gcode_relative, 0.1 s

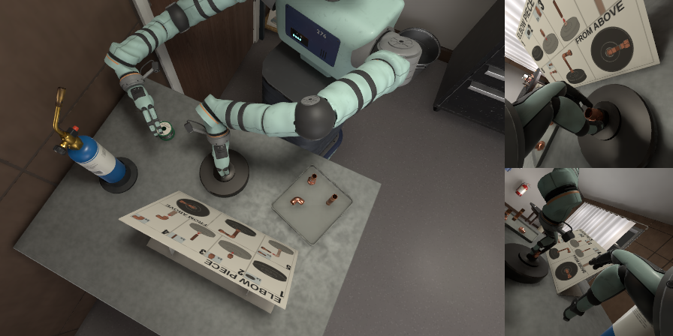R 576 -174 165, 22 53 -82, 33 75 57, 81, tips 13 -10 103, 18 89 104, 3 90 105. L 526 30 67, 0 0 -100, -55 -84 1, 18, tips 13 -18 105, 13 -61 106, 5 -37 62. Base. Camera 689 314 979, -23 -22 -95, -68 74 -1

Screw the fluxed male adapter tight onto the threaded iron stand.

T2 G91 G1 X0.0 Y0.0 Z0.0 A0.0 B0.0 C0.0 S12.2
T2 M100 (thumb) 0.0 -2.4 0.0
T2 M100 (index) 0.0 3.4 0.0
